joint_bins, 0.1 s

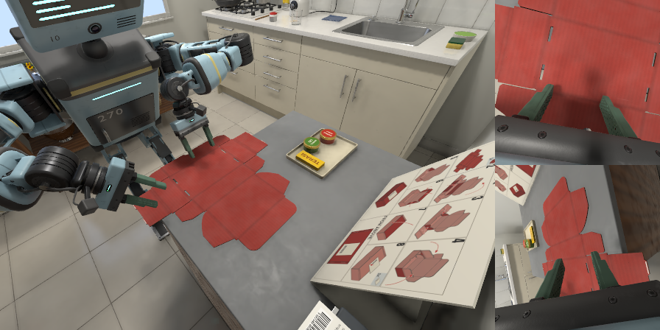R joints 116 46 -76 100 92 -50 61, 618 -109 99, 39 65 -65, 0 -71 -71, 44. L joints 134 34 -98 123 74 -84 91, 485 108 41, 37 1 -93, 1 -100 -1, 75. Torso joints 302. Base. Camera 1047 -163 532, -55 46 -70, 68 73 -5

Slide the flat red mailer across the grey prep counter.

119 128 136 120 143 135 110 101 128 127 129 133 130 126 133 174 128 128 128 128
